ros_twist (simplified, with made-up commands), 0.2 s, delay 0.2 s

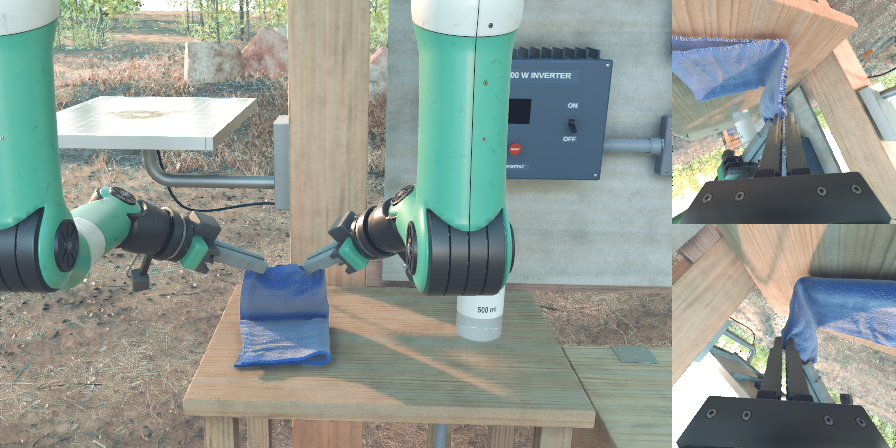R 348 -61 114, 67 55 -50, -74 47 -48, 4. L 335 23 118, 57 -68 -45, 82 48 32, 4. Base. Camera -689 -80 491, 96 -1 -29, -1 -100 1

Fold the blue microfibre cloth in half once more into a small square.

right_twist: {linear: {x: -0.089, y: 0.000, z: -0.079}, angular: {x: -0.51, y: -0.19, z: -0.11}}
right_gripper: {position: 0.000}
left_twist: {linear: {x: -0.089, y: 0.001, z: -0.085}, angular: {x: 0.36, y: -0.15, z: -0.06}}
left_gripper: {position: 0.000}
cmd_vel: {linear: {x: 0.000, y: 0.000}, angular: {z: 0.00}}
